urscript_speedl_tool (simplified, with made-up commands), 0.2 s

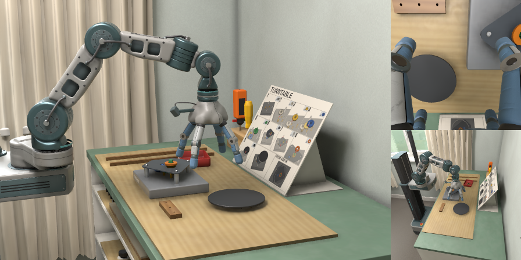R 28 446 1708, 0 100 0, 46 0 89, 160, tips 0 -93 157, 93 0 158, 0 93 158, -93 0 158. Base. Camera 578, 0 21 98, 100 2 0

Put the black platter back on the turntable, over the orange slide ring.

speedl(in_tool([-0.080, -0.016, 0.008, 0.00, 0.00, 0.00]), a=5)
rq_move(0)
set_thumb([0.000, 0.000, 0.000])
set_index([0.000, 0.000, 0.000])
set_middle([0.000, 0.000, 0.000])
set_ring([0.000, 0.000, 0.000])
set_base([0.000, 0.000, 0.00])
